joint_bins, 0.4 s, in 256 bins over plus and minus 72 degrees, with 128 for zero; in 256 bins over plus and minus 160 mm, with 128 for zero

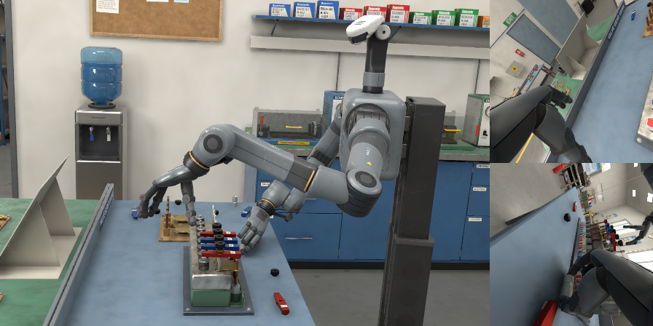R joints 20 39 -75 111 -1 -29 -7, 416 60 19, 56 12 -82, -5 99 11, 21, tips 16 19 124, 26 69 125, 6 44 74, -13 40 66. L joints 2 66 16 101 67 -72 -14, 541 540 269, 5 16 -99, -96 26 -1, 96, tips 17 13 122, 29 -106 123, 6 -107 125, -18 -107 121. Torso joints 768. Base. Camera 222 1826 719, 11 -97 -23, -99 -13 5

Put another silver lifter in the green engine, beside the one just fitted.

131 132 129 138 131 121 129 17 128 126 128 129 130 129 128 128 126 128 128 126 128 128 128 128 128 128 128 255 128 128 128 128 128 128 128 128 128 128 128 128 128 128 128 128
